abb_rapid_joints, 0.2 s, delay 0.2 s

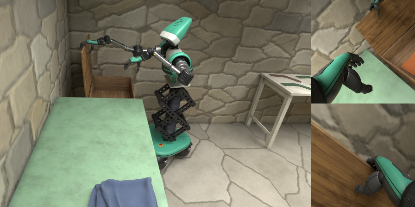R joints 84 8 -36 48 15 -49 25, 822 -130 1131, 55 1 -83, 83 1 55, 54, tips 15 13 124, 21 82 126, 4 81 125, -12 81 122, -27 85 109. L joints 77 87 -45 136 78 -67 38, 440 236 1105, 21 -5 -98, -94 25 -22, 74, tips 15 -2 124, 21 -91 125, 4 -91 125, -13 -93 121, -27 -90 109. Torso joints 242. Base. Camera 644 1967 1750, -21 -86 -47, -98 18 11
T_ROB_R: MoveAbsJ [84.3,8.1,-36.0,48.1,14.5,-49.0,25.5], vmax, fine, tool0;
T_ROB_R: g_MoveTo 53.5;
T_ROB_R: Set_thumb [14.8,12.7,124.2];
T_ROB_R: Set_index [21.0,81.5,125.5];
T_ROB_R: Set_middle [4.1,81.0,125.1];
T_ROB_R: Set_ring [-12.4,81.4,121.9];
T_ROB_R: Set_little [-27.4,85.2,108.9];
T_ROB_L: MoveAbsJ [76.8,86.8,-45.2,136.0,77.5,-67.3,38.2], vmax, fine, tool0;
T_ROB_L: g_MoveTo 74.4;
T_ROB_L: Set_thumb [14.8,-1.9,124.5];
T_ROB_L: Set_index [20.9,-91.4,125.4];
T_ROB_L: Set_middle [4.3,-91.3,125.5];
T_ROB_L: Set_ring [-12.7,-92.5,121.4];
T_ROB_L: Set_little [-27.3,-90.3,108.8];
Set_torso [241.7];
Set_base [0.0,0.0,0.0];

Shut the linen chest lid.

T_ROB_R: MoveAbsJ [83.9,8.2,-36.0,48.4,14.3,-49.1,26.1], vmax, fine, tool0;
T_ROB_R: g_MoveTo 53.9;
T_ROB_R: Set_thumb [15.0,12.5,124.2];
T_ROB_R: Set_index [21.0,81.7,125.5];
T_ROB_R: Set_ring [-12.3,81.6,121.9];
T_ROB_R: Set_little [-27.4,80.7,110.0];
T_ROB_L: g_MoveTo 74.3;
T_ROB_L: Set_thumb [14.9,-2.2,124.4];
T_ROB_L: Set_index [20.9,-91.2,125.4];
T_ROB_L: Set_middle [4.3,-91.1,125.4];
T_ROB_L: Set_ring [-12.9,-92.7,121.1];
T_ROB_L: Set_little [-28.0,-93.5,107.4];
Set_base [-16.0,0.0,0.0];
